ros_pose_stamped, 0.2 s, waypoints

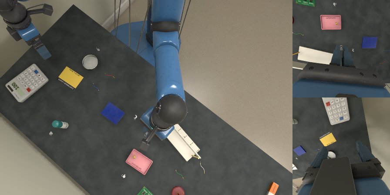R 486 12 153, 13 7 -99, 0 -100 -7, 94. L 371 491 114, 33 1 -94, 11 -99 3, 12. Base. Camera 392 502 832, -12 -15 -98, -78 63 0
right_pose: {position: {x: 0.4864, y: 0.0124, z: 0.1527}, orientation: {x: -0.997, y: 0.000, z: -0.064, w: 0.037}}
right_gripper: {position: 0.0940}
left_pose: {position: {x: 0.3711, y: 0.4911, z: 0.1137}, orientation: {x: 0.984, y: 0.057, z: 0.166, w: 0.006}}
left_gripper: {position: 0.0118}
base: {forward: 0.0000, left: 0.0000, turn_left: 0.000}

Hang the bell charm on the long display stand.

right_pose: {position: {x: 0.4860, y: 0.0126, z: 0.1524}, orientation: {x: -0.998, y: 0.000, z: -0.062, w: 0.031}}
left_pose: {position: {x: 0.3400, y: 0.5144, z: 0.1410}, orientation: {x: 0.976, y: 0.052, z: 0.212, w: 0.007}}
left_gripper: {position: 0.0093}
base: {forward: 0.0002, left: -0.0001, turn_left: 0.000}
